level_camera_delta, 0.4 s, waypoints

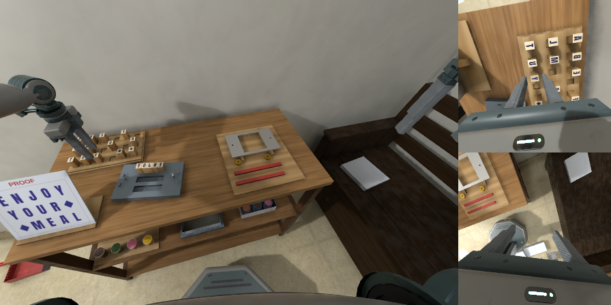R 450 260 285, 0 100 0, 97 0 -23, 102. L -541 508 441, 0 100 1, -25 0 97, 41. Base. Camera 586, 0 76 65, 100 0 0

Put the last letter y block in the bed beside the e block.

R501500500500499500500 L500521500500500501493 B500500500
